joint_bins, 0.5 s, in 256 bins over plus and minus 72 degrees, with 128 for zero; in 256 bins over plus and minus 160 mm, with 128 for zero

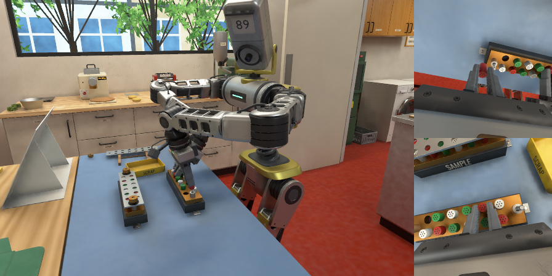R joints 91 10 -115 126 -134 90 126, 359 -15 63, 59 -3 -81, -4 -100 0, 17. L joints 91 46 -94 108 -79 93 -120, 377 177 122, -21 1 -98, -4 -100 0, 17. Torso joints 435. Base. Camera 629 908 513, -37 -87 -31, -92 40 -1

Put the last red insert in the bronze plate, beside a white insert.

128 128 129 128 129 127 127 74 128 128 128 128 128 128 128 22 128 128 128 128
